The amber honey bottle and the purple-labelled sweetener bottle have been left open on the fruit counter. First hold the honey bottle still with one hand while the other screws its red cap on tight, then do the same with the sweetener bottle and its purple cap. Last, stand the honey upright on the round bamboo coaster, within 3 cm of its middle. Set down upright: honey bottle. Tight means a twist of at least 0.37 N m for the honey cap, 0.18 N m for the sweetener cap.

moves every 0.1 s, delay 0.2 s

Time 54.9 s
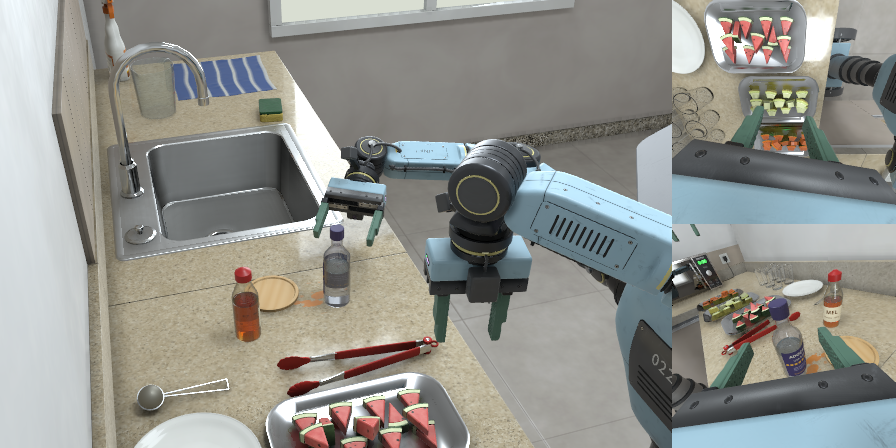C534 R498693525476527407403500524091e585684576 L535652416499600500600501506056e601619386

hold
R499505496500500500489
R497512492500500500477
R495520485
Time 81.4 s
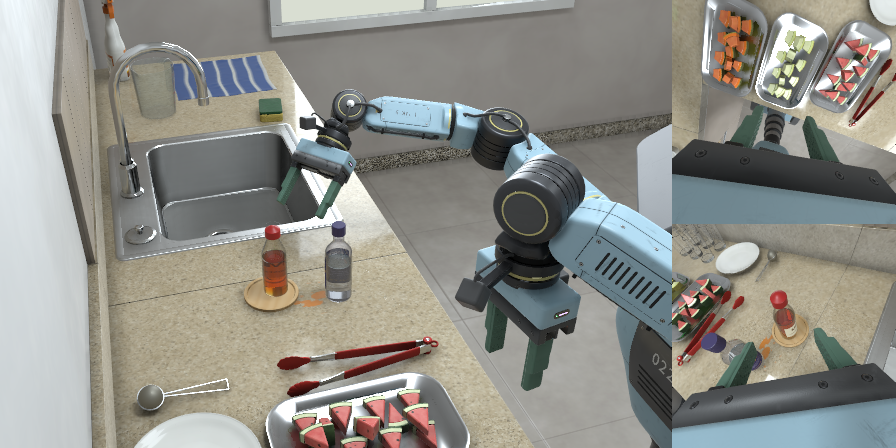C534 R478687541458564436416500555080e574662568 L545647398500600499457501590056e603622363

R504500505
hold
hold
hold
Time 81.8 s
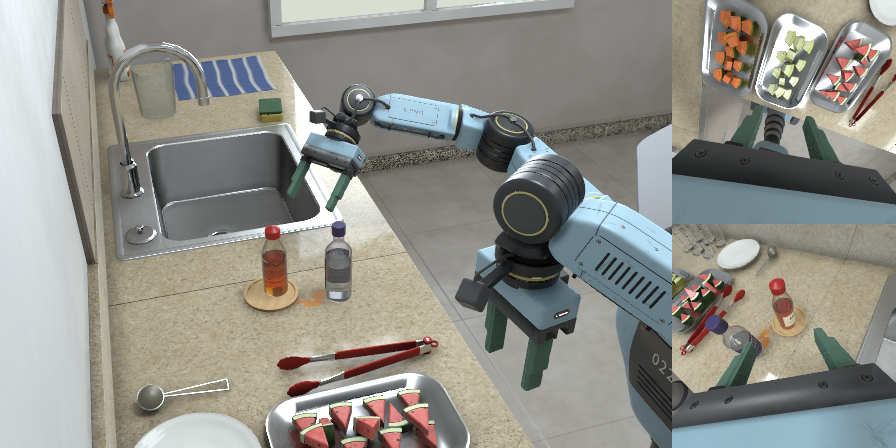C534 R481687546458564436416500555080e578665570 L545647398500600499457501590056e603622363

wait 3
R499499500
hold
hold
R500501500
hold
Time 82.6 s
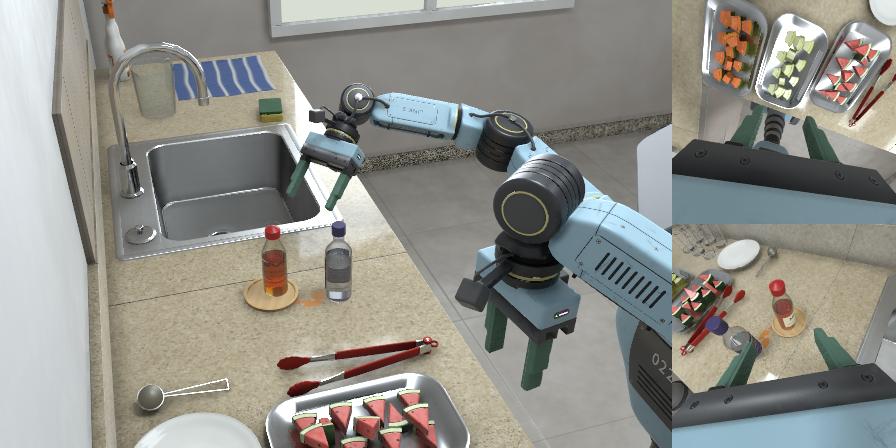C534 R481686545458564436416500555080e577665570 L545647398500600499457501590056e603622363

hold
hold
hold
hold
hold
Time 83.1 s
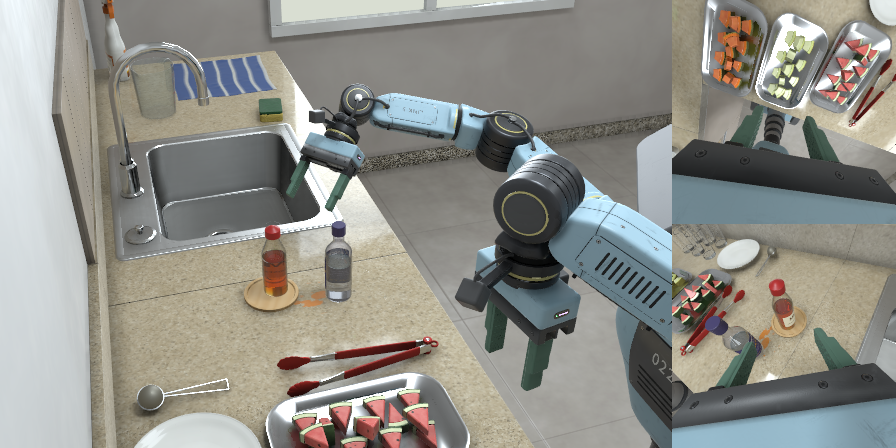C534 R481686545458564436416500555080e577665570 L545647398500600499457501590056e603622363

hold
hold
hold
hold
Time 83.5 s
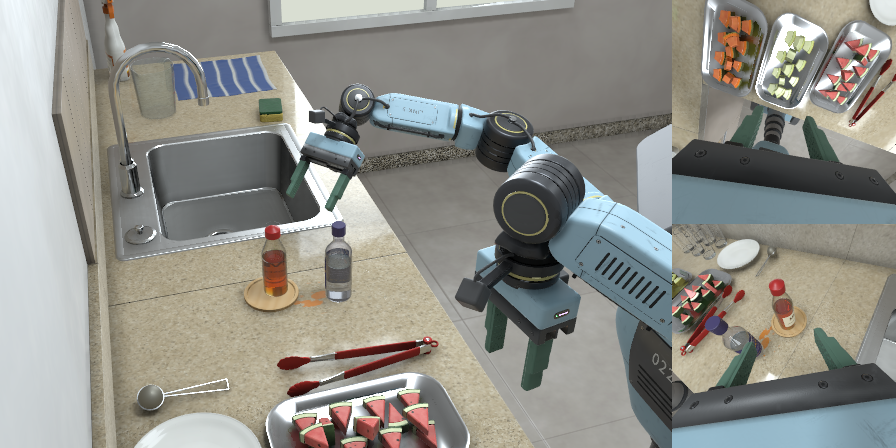C534 R481686545458564436416500555080e577665570 L545647398500600499457501590056e603622363

done
